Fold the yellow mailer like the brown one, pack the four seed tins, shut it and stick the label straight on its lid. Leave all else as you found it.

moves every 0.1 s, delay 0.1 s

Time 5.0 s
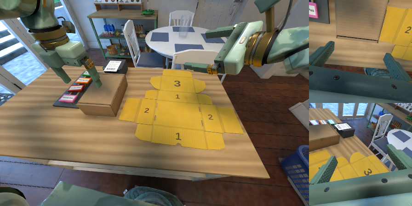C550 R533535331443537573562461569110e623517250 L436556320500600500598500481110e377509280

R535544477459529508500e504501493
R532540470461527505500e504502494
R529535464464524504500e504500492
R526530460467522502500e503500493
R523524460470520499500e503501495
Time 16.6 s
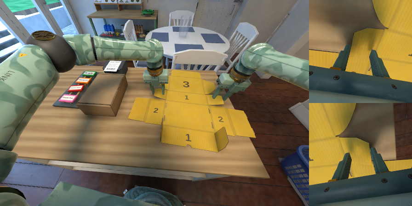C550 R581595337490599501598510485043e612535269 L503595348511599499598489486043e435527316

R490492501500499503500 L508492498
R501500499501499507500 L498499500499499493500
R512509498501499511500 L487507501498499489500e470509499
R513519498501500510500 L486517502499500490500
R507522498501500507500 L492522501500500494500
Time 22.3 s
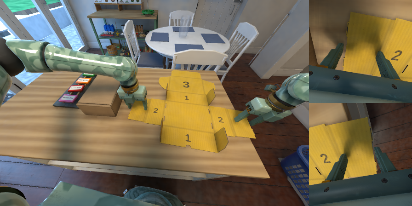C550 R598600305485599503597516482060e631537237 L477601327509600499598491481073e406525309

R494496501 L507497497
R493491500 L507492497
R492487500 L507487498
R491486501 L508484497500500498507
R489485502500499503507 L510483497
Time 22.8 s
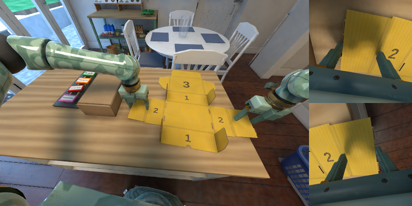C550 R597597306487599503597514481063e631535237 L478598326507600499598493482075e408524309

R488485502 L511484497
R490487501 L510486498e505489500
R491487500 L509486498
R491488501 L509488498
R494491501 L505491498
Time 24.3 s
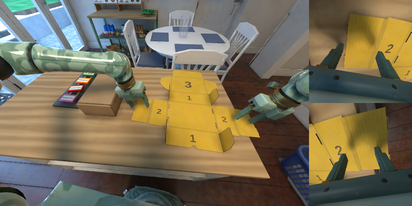C550 R594595306472596505594528483060e632535235 L480594326528596495594471482072e399527305

R486473503503500517500 L511473498497500483500
R485472503503500514500 L511474498497499485488
R481470503502500511500 L515472497498500489500
R477468503501500508500 L521469495499500493500
R472469504 L529468494499500496500
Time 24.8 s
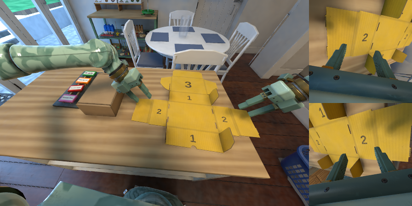C550 R587579308447584510582554485060e632534232 L487580325554584490582445484060e392529301

R467471505 L534471493
R462476506 L537476493
R460482507 L539481492e533482514
R459488507e491491522 L540488492e534485513
R460494506501500501500e490492522 L539494492e534491512
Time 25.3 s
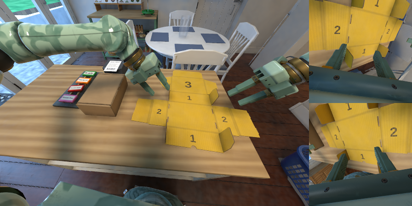C550 R570566310444582510581557485060e629530241 L503567321557582489580442485060e405521308

R463499506 L536499493e532495510
R469500505500500500500 L531501494500500500500
R478491503499500495500 L522491495501500504500
R487479501499500490500 L512479497502500509500
R493472500498500485500 L507473498503500515500
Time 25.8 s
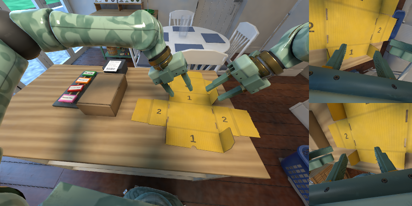C550 R550563314446584509582555484060e624525252 L523563318554583489582445485060e423515312

R495472500497500482500 L505474498504500519500
R498483501498500487500 L502484499503500513500
R499494500 L500494499
R500499500500500499500
L500499499500500500500
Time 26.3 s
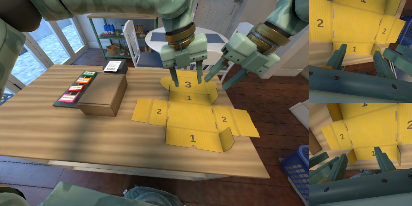C550 R548553315466594506592534483060e616513260 L525553317534594494592465483060e436502309

L500499499
hold
R499500499
R512506497 L489505502501500502500
R535515494 L469515506501500504500
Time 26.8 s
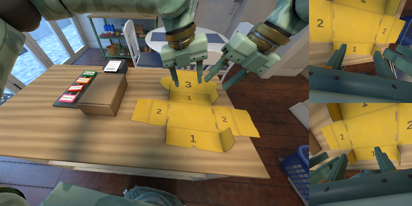C550 R548553314466594506592534483060e616512260 L525553317534594494592465483060e436501309

R551522491 L455523509501499506500
R556524490499499499500 L450525509501499507500
R556524489 L449525509501500507500
R556524490500500498500 L450525510501500507500
R554527491500500498500 L453529509501500508500
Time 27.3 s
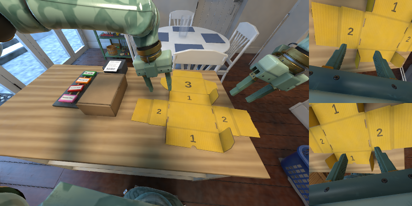C550 R576565309467594505593534484060e627522245 L501566322524597496596476483060e420506308

R550532491 L458535508501499508500
R544540492499499499500 L464541506501499508500
R536548494 L470546504501500507500e490517501
R526552496500500498500 L478547503501500505500
R516551497 L487545502501500503500
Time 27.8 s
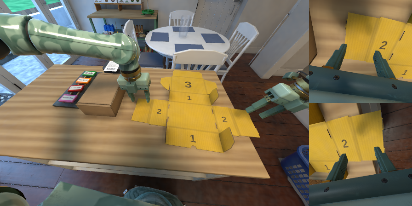C550 R598584306468595504593532484060e632532233 L482585326512599498598488483060e409515308

R508540498 L494537500
R503523499 L499523500
R500509499 L500511499
R499502500
hold
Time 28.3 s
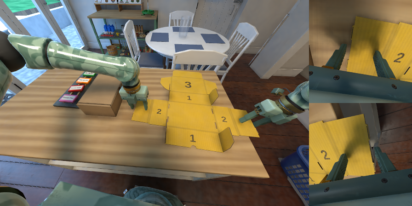C550 R603602305469595505594531484060e632538233 L479601327508600499598492483060e409523310

hold
hold
R496499500 L504503497
R493498501 L508501495
R492498501 L510501495
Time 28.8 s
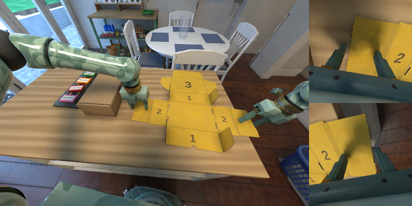C550 R602602305470595505594531484060e632538232 L479601327507600499598493483062e410522310

R494499501 L510500496
R496496500 L508497497
R495492501 L508492497
R493488501 L507486498
R491485501e500492502 L508483497500500497507
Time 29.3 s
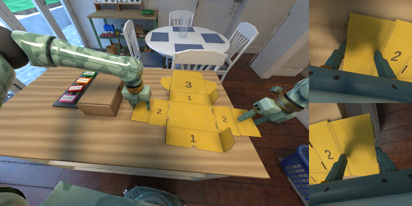C550 R601600305471596505594529484063e632537233 L481599326507600499598493484063e411521310

R489484501500500502507 L510483497
R487484502 L512484497
R486487502 L513485497499501497500
R485489502 L514486497
R488490501 L513489497
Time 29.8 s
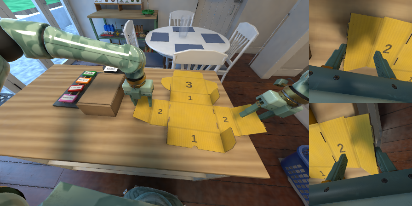C550 R597591306471595505594530484061e632533234 L485591325508600499598492483061e413516310

R493491500 L508490498
R511495498500500498500 L491497501500500498500
R527503495500500495500 L476507504500500496500
R523521496499500495500 L477523503499500496500
R511535498499499497500 L488532501499500497500
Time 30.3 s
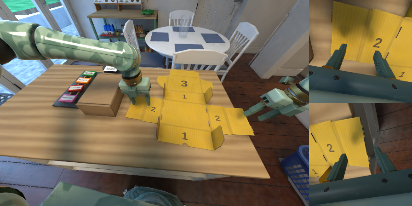C550 R602591305474596505595526484061e632533233 L481591326513599498598487483060e409517308

R504527499 L496523500
R501509499500500499500 L499508500
hold
L500499499
hold
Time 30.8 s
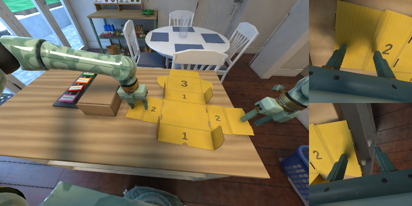C550 R603599305476597503596524484061e632536233 L479599326515599498597485483060e405524308

hold
R500500499
R500500499 L500499499
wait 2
R496500500 L501491505500501501500
R493500501500501500500 L501484510501502502519
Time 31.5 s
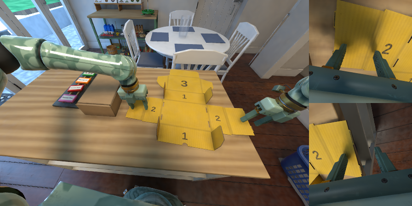C550 R603600305476597503596524484061e632536233 L479598326514599497597486483060e405523308

R492500501 L496486509501502502500
R493500501501501500500 L490493504500501502500
R492500501 L488502502
R492500501500501500500 L490509502
R492501502 L494514501
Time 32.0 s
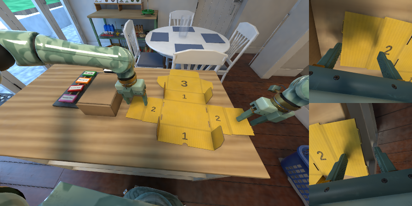C550 R599600305476597504595524483061e632536234 L476594329511599498597488481079e405521308

R493501502 L498515500
R496500501 L500509499
hold
L500500499
hold
hold
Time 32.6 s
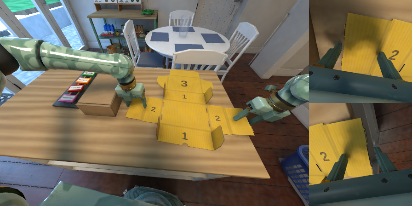C550 R597600306476597504595524482061e631536236 L475600329511599498597489481079e404524308

hold
R497500501499500495500 L502501500500500501500
R494501503499500491500 L503501500501499502500
R494501503499500494500 L504501500
R494500501 L506501499500500500500
R496500500 L507500498
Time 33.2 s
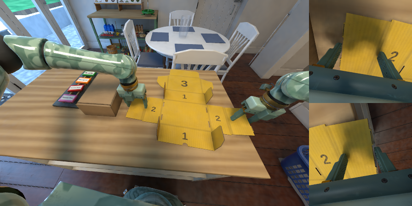C550 R595601307484599503597516481061e630535239 L476600330509600499598491482080e406524309

R497500500 L507500498
R496500500500500500500 L506496498
L506492498
L507487498
L508484498
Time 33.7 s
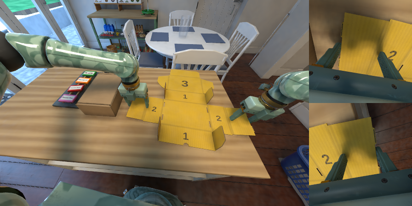C550 R594601307485599503597515481063e630535240 L478598329507600499598492482082e408522309

L509483498
L510485497
L512486497
L513487497
L514489497
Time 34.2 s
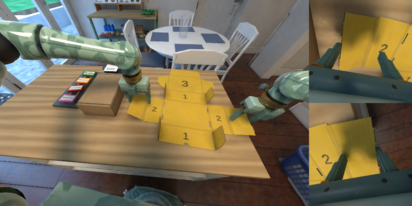C550 R595601307486599503597515481063e630535240 L480590329507600499598493482082e410518309

L514492496
L514494496
R496500500 L510496497
R497500500 L490504501499501496500e483505495
R499500500 L470515505499500495500e467513490
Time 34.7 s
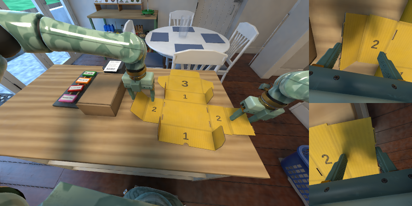C550 R594601307485599503597515481062e630535240 L484585328507600499598493481080e414514310

R501499500 L472530505
R503499499 L486539502
R504500499 L497528500
hold
L499500499
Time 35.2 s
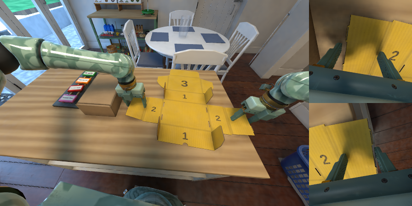C550 R595601307484599503597516481061e630536239 L475600330511599498598489482079e405524308

hold
hold
hold
R498499499501500507500 L507497499499500497500
R496499500502500513500 L513495498499500494500
R496499500503500516500 L512494498499500493500
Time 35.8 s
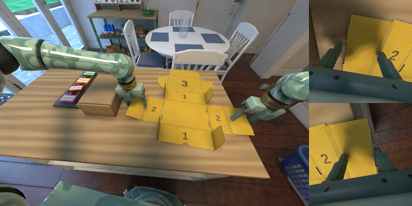C550 R595601307480598503596520482061e630536239 L476600330512599498597487482079e405524308

R495496501503500516500 L508492499499500492500
R492488501503500514500 L505488498498500489500
R490480502503500512500 L503483498497500486489
R488475502502500509500 L503479498497500484500
R487472502501499506500 L504477499497500483489
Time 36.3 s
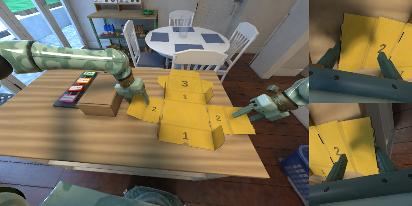C550 R593598308458590508589543483062e632538234 L479595330527596495595473482080e399526305

R486471501501499505500 L508474499497500484500
R484470502501500505500 L513472498498500486500
R481468503501500506500e499490504 L519469496498500489500
R477467504501500506500 L523468495498500492500
R472468505500500504500 L528468494
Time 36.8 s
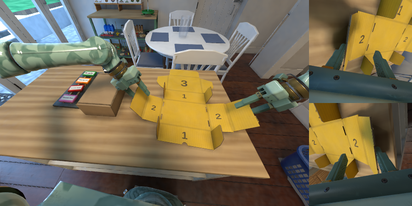C550 R585581309446584510582554485061e632534234 L485580328554584490582445485060e392528301

R466471505500500502500 L533471493500500498500
R462476506 L538476493e527481513
R460482507 L540482492
R459488507 L541488491
R459494507 L540494492
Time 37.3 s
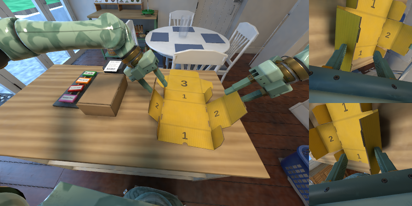C550 R566566313444582510581557484061e629529243 L504565325557582490580442485060e405519307

R463499506e489494521 L536499493
R468501505500500500500 L531501494500500500500
R478491503500500496500 L522491495501500504500
R488479502499500490500 L513480496502500510500
R493471500498500484500 L507472497503500516500
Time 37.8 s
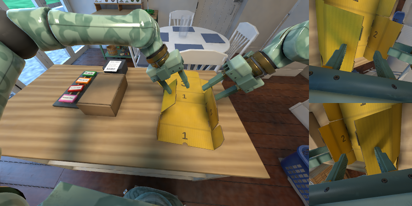C550 R548564316446584509582555484061e622525254 L521563321554583490582445485060e422515311

R495472500497500482500 L504473498504500518500
R497483500498500487500 L502483499503500512500
L501494499501500505500
R500499500 L500500500
hold
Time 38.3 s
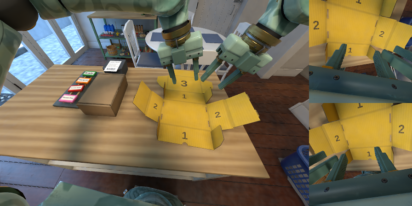C550 R546554317467594506592534483061e614511262 L524553321534594494592465483060e435501308

hold
hold
L499500499
hold
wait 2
R490511483500496500538 L488509487501505500540
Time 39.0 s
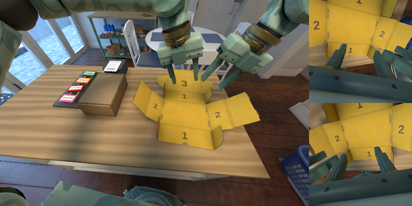C550 R546554317466594506592534483061e614511262 L524553321534594494592465483060e435501308

R481521469501491499500 L477518475502511501500
R481519469501482498500 L477516475504519502500
R482513475501474498500 L486510480505525503500
R483514478501470498500 L492510483505528504500
R484514478501469498500 L492510484505529503500
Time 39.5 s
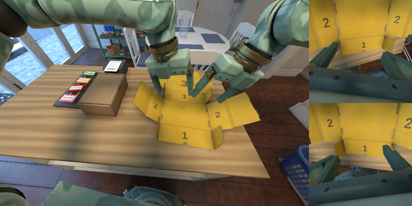C550 R540561305469595500595531506095e615515262 L514560312528596491585471457097e427504309

R484513478502468497500 L490510485506528503500
R487513479502468497500 L488510486506528503500
R491514481501469497500 L487510486506528504500
R492516483501470497500 L486510486506528504500
R494519487502470497500 L486511486506529504500
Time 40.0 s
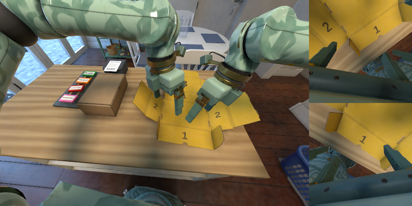C550 R534569294478597487577525559099e610520269 L507566304515598490551483416100e427509311

R497522490502470497500 L487512487506529504500
R499524494502471497500 L489515490506528504500
R501526498502472497500 L491518492505528504500
R501531500502475497500 L493524494505525504500
R501537500502481498500 L496530497504520503500
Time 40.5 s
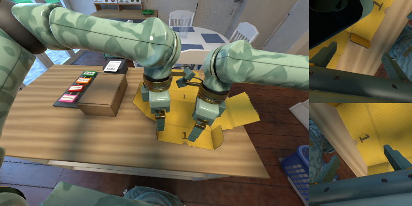C550 R532582290492598482535520592099e604528275 L501574298504600496501495400100e428514313

R501542499501490499500 L498536498502511502500
R500541499 L499538499501504500500
R500525499 L500524499
L500508499
hold
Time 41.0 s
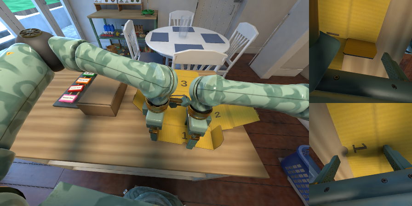C550 R532599290497599484518516597097e602541277 L500591298500600499481499402100e431527316

R500507499
hold
hold
L500499502
L501499503
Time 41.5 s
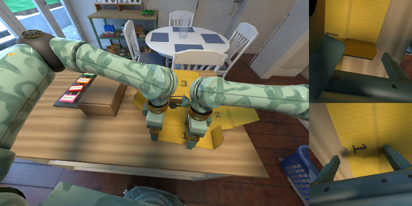C550 R532600290498599486518514597097e603541277 L500591298500600499481499402100e431527316

hold
hold
hold
L502500507
L504500514500499500500
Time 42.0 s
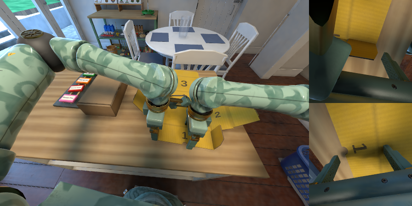C550 R532600290498599486518514597097e603541277 L500591299500600499481499402100e431527316

L504498513
L502495510
L502491511
L502489514
L503488517
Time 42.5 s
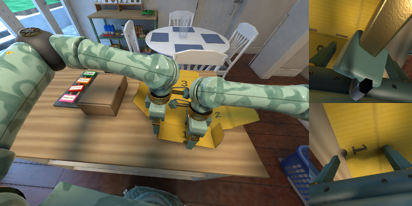C550 R533600291498599486518514597098e603541277 L502588304500600498482499402101e431526316

L504487521
L504489525
L504493527
L504497529
L505502529
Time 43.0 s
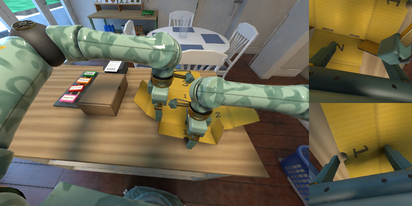C550 R533600291498599487518514597099e603541277 L504581314500600497482497402102e432523315

L505507529
R501506499496500501500 L504510527
R503505508502499500500 L502511518
R505504518508499498460 L501511508
R506503524512500497460 L500510503
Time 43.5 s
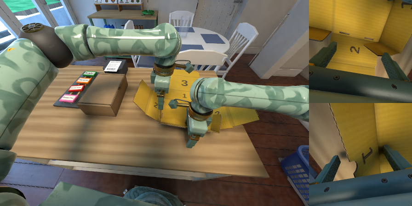C550 R533600293498600492517508598094e603541277 L506580325500600496482496402100e435524316

R504500520511500498477
R502498511507500499500
hold
hold
R500499501500500500460
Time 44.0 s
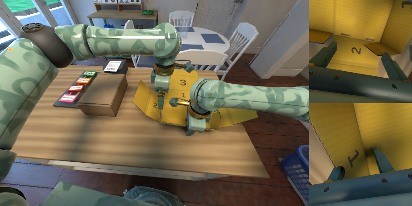C550 R535601299501600505517495598056e603542277 L506580325500600496482497402099e435524315

R500500501500500500460
R500500500499500500490
R500500499499500500484
hold
hold
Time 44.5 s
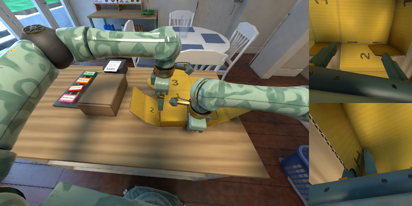C550 R535600300501600505517495598016e603541276 L506582325500600498482498402100e435524315

hold
hold
hold
hold
L500498500
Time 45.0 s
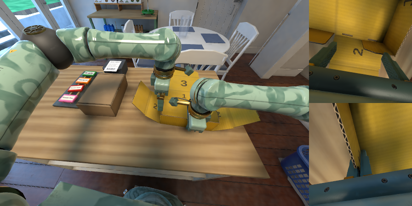C550 R535600300501600505517495598003e603541276 L506582325500600498482498402100e435525315

L500488500
L500479500
L500483500
hold
hold
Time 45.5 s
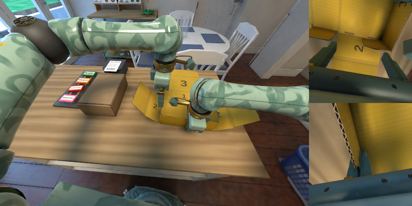C550 R535600300501600505517495598003e603541276 L506576325500600499482499402100e435521315

hold
L500500499
hold
L500501498
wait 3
R500504500 L502499520
